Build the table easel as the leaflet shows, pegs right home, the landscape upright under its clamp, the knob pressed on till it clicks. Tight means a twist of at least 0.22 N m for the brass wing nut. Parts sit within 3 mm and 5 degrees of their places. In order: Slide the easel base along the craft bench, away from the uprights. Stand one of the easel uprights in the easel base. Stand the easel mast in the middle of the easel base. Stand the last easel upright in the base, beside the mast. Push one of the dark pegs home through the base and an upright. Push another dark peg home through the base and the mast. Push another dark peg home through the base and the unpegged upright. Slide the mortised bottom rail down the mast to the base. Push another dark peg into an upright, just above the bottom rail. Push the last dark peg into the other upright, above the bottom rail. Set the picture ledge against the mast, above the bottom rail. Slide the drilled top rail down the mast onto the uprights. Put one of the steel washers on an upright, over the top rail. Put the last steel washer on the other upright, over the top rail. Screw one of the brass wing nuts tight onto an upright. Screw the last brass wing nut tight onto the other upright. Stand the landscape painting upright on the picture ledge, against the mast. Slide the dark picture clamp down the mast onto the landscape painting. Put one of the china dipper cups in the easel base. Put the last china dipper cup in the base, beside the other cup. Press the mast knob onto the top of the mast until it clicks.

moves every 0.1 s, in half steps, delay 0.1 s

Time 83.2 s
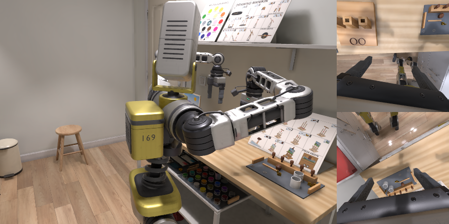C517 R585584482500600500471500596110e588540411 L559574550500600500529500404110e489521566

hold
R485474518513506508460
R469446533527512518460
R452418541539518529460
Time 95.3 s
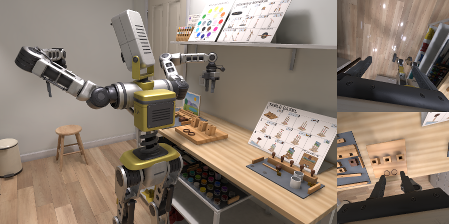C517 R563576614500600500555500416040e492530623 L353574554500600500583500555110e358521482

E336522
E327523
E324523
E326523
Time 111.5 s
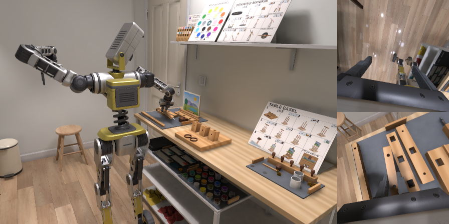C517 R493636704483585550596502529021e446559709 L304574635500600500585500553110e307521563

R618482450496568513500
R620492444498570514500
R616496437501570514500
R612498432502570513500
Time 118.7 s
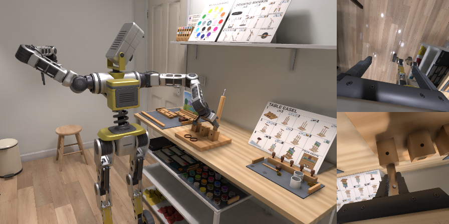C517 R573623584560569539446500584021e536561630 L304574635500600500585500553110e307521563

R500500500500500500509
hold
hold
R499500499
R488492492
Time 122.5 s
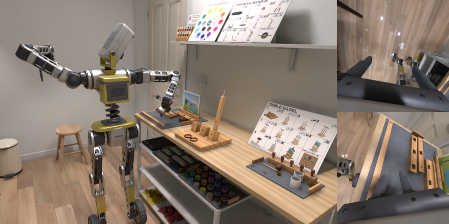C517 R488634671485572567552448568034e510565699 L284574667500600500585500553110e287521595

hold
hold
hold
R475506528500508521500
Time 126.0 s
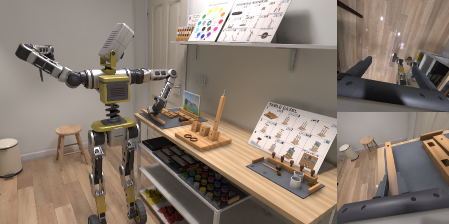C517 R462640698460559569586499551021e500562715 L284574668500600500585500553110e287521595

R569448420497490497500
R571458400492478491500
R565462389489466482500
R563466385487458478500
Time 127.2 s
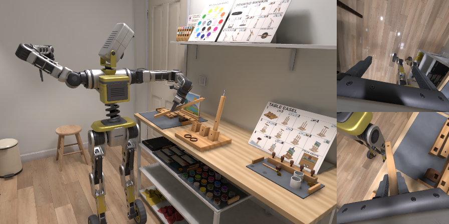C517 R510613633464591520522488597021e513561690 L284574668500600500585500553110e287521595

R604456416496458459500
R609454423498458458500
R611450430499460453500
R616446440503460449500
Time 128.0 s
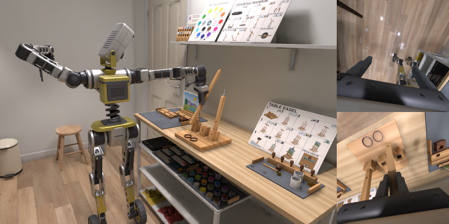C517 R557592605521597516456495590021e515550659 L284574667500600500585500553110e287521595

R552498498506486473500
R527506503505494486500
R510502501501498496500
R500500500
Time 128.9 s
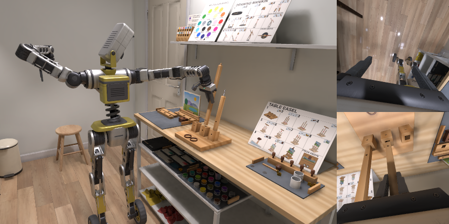C517 R566591605534591522447500585021e515550656 L284574668500600500585500553110e287521595

R501510499
R499510499
R497510500
R497512500
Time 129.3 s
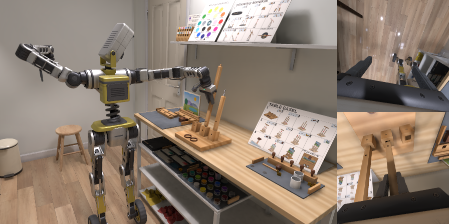C517 R566593604535591522446500584021e515551656 L284574667500600500585500553110e287521595

R499512499
R499510499
R499510499
R499510499
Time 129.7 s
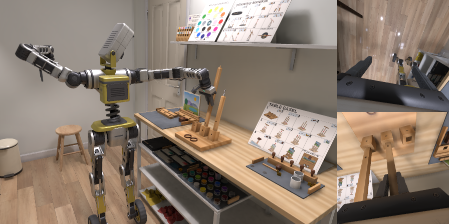C517 R566595604534591522446500584021e515552656 L284574667500600500585500553110e287521595

R497510500
R497510500
R499512499
R499512499
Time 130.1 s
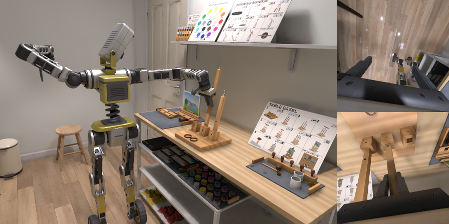C517 R565598604534591522446500584021e515553657 L284574668500600500585500553110e287521595

R497510497
R499510499
R499510499
R497510500
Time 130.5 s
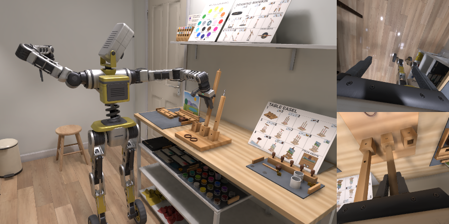C517 R565600604534591522446500584021e515554656 L284574668500600500585500553110e287521595

R497510500
R499510499
R499510499
R499512499
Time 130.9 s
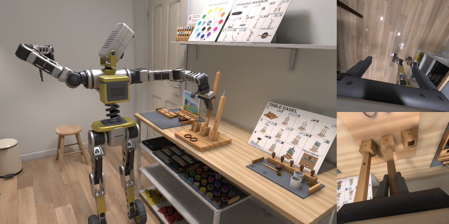C517 R564603603534591522446500584021e515555657 L284574668500600500585500553110e287521595

R499512499
R497510500
R497510500
R499510499
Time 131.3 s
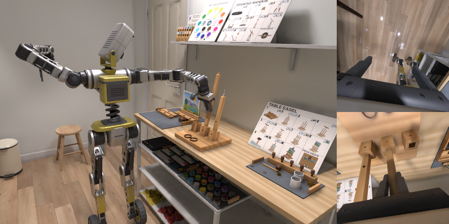C517 R564605603535591522446500584021e515556657 L284574667500600500585500553110e287521595

R499510499
R499508499
hold
hold
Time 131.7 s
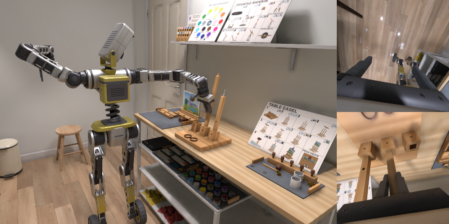C517 R564607603534591522446500584021e515556657 L284574668500600500585500553110e287521595

R500502500500500500510
R500502500500500500509
R497498497
R487488491
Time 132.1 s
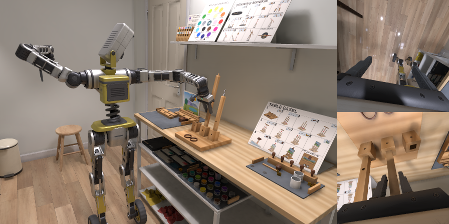C517 R563607603534591522446500584030e515556657 L284574668500600500585500553110e287521595

R471478487499498501500
R449472497495490509500
R435476519490480515504
R433502560483468522500
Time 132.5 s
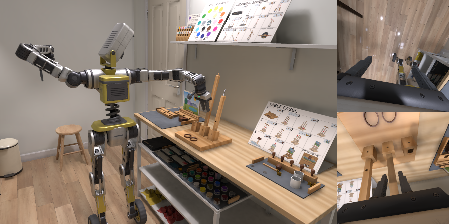C517 R555602602530593521442500581030e516554660 L284574667500600500585500553110e287521595

R439532596476460530500
R448548612473458530500
R455550613475458526500
R462548611474460523500
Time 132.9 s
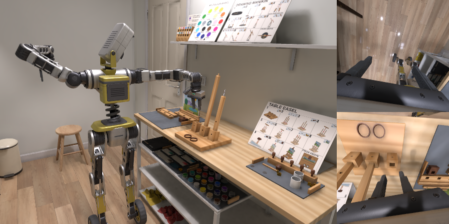C517 R543609622507599509421500562034e513560688 L284574668500600500585500553110e287521595

R469544607474462520500
R481536590480468514500
R488524567485476508500
R495512533492488506500
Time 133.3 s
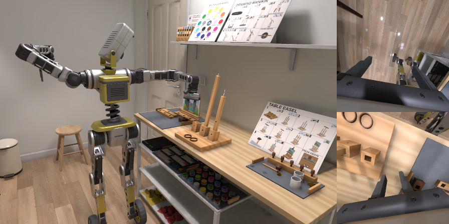C517 R537618643495600492408498539034e503562711 L284574668500600500585500553110e287521595

R498504509497496503500
R500502500
hold
hold
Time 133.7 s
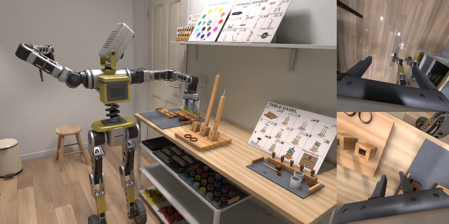C517 R536619645493599489407498536034e502562712 L284574668500600500585500553110e287521595

hold
B504500500
B516500500
B532500500
B545500501
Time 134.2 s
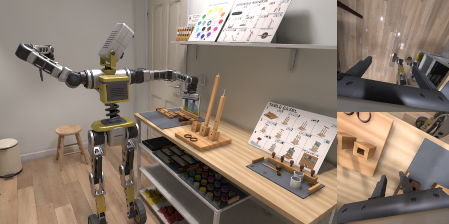C517 R534619649493599490407497536034e498562718 L282574671500600501585500553110e283521601

B553500501
B555500501
B552500500
B543500500
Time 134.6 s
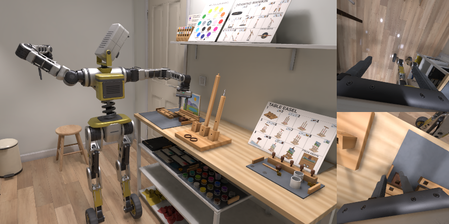C517 R522619669493599489407498536034e485562738 L269574691500600500585500553110e271521621

R501500499 B530500501
B515500501
hold
hold
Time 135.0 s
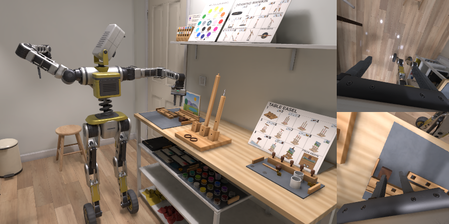C517 R516618680494599489407498536034e481562746 L263574701500600500585500553110e266521628

hold
hold
hold
hold
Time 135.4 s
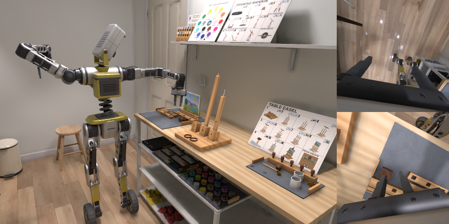C517 R516619679493599489407498536034e481562745 L264574700500600500585500553110e267521627

R497510530493490502500
R495522560485478505500
R495528584481472507500
R498530595479468505500
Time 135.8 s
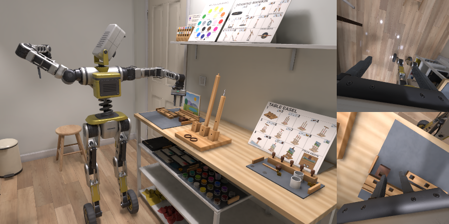C517 R515622687493598481403498526034e472563755 L263574700500600500585500553110e267521628

R502530599478466504500
R505528602477464501500
R511528604479464500500
R514526607479466500500e431532532
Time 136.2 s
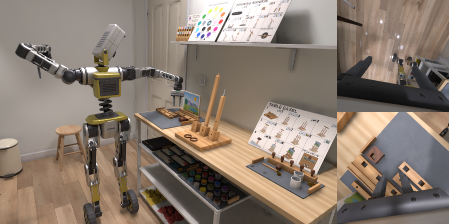C517 R516628710498593464400498500034e455565767 L263574700500600500585500553110e267521628

R517526610479466497500
R521526611478464494500
R524524613480464493500
R527522613483466492500
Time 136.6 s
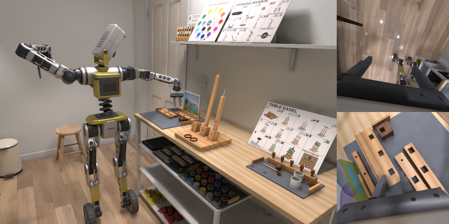C517 R520634734512586450404498473034e443574771 L263574700500600500585500553110e267520628

R528524603485468492500
R526524588487470491500
R519524566490478493500
R511522542494486495500
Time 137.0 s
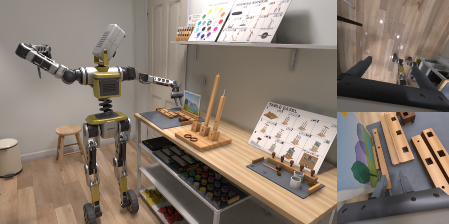C517 R526639755530578445412499452034e441582770 L263574700500600500585500553110e267520628

R507514519
hold
hold
hold
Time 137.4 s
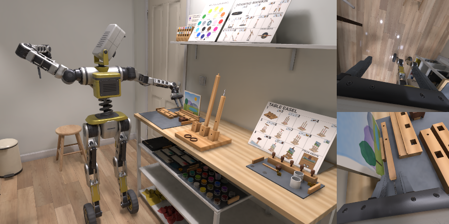C517 R527641759533576445414500449034e441583769 L263574700500600500585500553110e267520628

R501504499
R504508498
R503516500500498500500
R500522500
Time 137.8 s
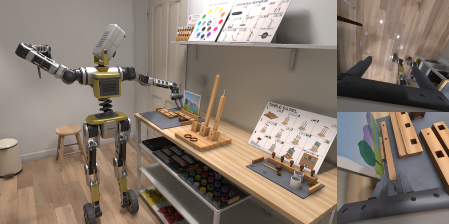C517 R528643759533577445414500448034e442584769 L263574700500600500585500553110e267520628

R499528499
R500528500
R500522500
R500514500
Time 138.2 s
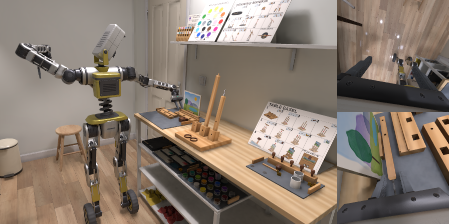C517 R527649759534577445415500448034e443587767 L263574700500600500585500553110e267520628

hold
R500502500
R500500500501500501466
hold
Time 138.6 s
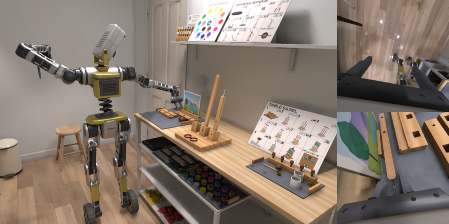C517 R527650759534577445415500448033e443587767 L263574700500600500585500553110e267520628

hold
hold
hold
hold
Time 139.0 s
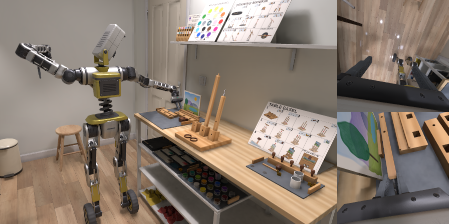C517 R528650759533577445415500448021e443587767 L263574700500600500585500553110e267520628

hold
hold
hold
hold
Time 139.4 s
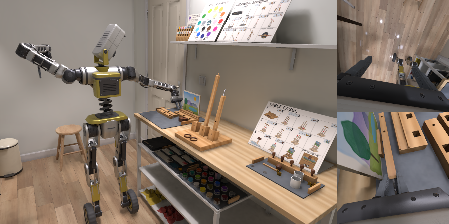C517 R527650759533577445415500448021e443587767 L263574700500600500585500553110e267520628

hold
R489496515
R480494531
R470494545
R463496556
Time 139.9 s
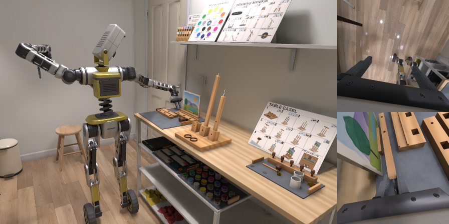C517 R525649763533577446415500448021e441586768 L263574700500600500585500553110e267520628

R459500563499500499500
R459500563
R461500559
R465498554
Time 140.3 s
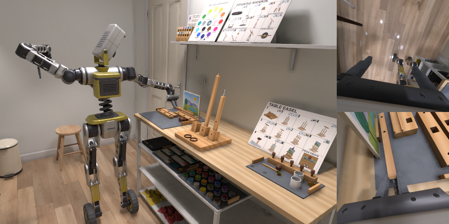C517 R516649777533577445415500448021e439586769 L263574700500600500585500553110e267520628

R470500545
R476500535
R486504522
R492506512
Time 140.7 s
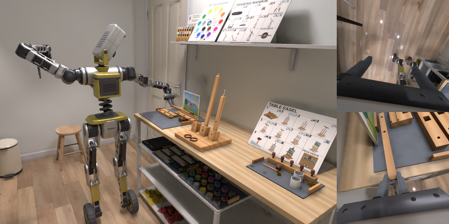C517 R509649786534577445415500448021e441586768 L263574700500600500585500553110e267520628

R496506504
hold
hold
R501500499500500500510
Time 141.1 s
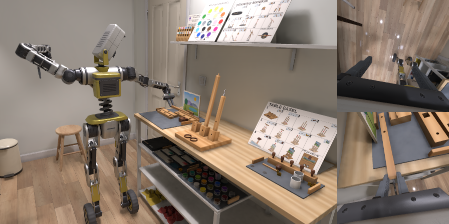C517 R509650787533577445415500448021e442586768 L263574700500600500585500553110e267520628

R500500500500500500508
R500500500
hold
hold
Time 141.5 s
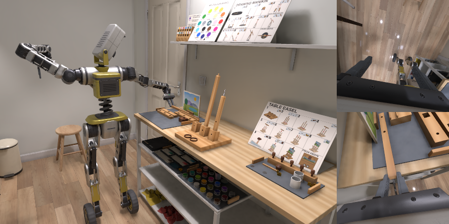C517 R509650787533577445415500448029e442586768 L263574700500600500585500553110e267520628

hold
R500498500
R500486500
R500472500
R500464500
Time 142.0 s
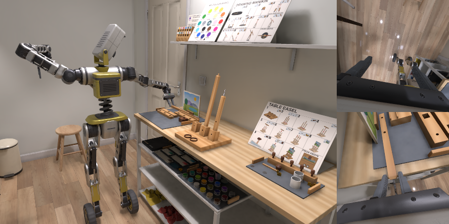C517 R509648787533577445415500448029e440584769 L264574700500600500585500553110e267520628

R499464501
R500472500
R501482499500500500505
R505486491496498502500
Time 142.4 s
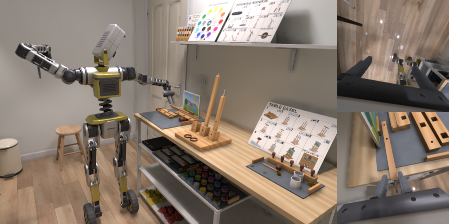C517 R509641787533577446415500448029e438581771 L263574700500600500585500553110e267520628

R513488477490496502500
R530496446485494502500
R545504417478492504500
R553506405480494501500
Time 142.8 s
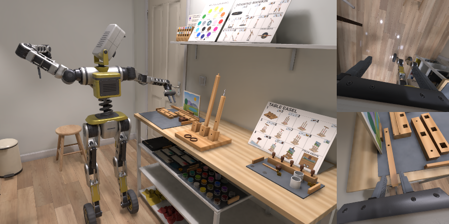C517 R514639778534572440417494445034e438584770 L263574700500600500585500553110e267520628

R554506404487500496500
R551502414495504490500
R547500427504504487500e506506497
R537504447508504488500
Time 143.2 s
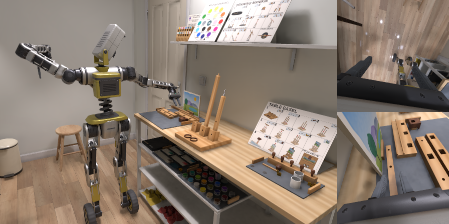C517 R525640759537566435416493446034e440587768 L263574700500600500585500553110e267520628

R527508467508504491500
R515506484
hold
hold
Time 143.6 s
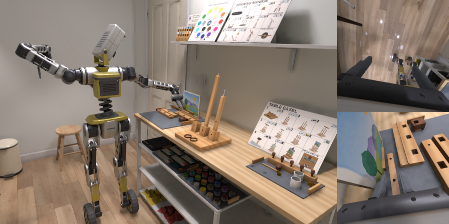C517 R530641752539567437415500447034e441588768 L264574700500600500585500553110e267520628

hold
hold
hold
R499500501
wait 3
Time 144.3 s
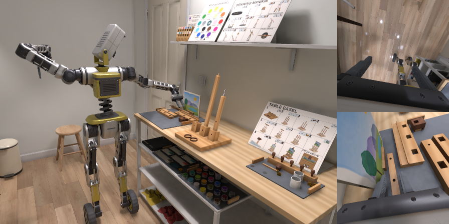C517 R530641752539567437415500447034e441588768 L263574700500600500585500553110e267520628

R500516500
R500530500500500497500
R500534500
R500530500500500500500
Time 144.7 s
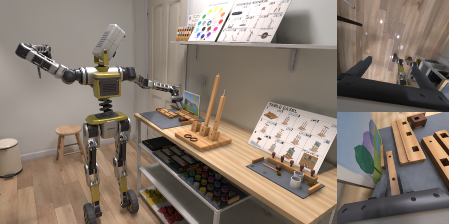C517 R530647752540567437415501447034e442591766 L263574700500600500585500553110e267520628

R500522500
R500514500
hold
hold
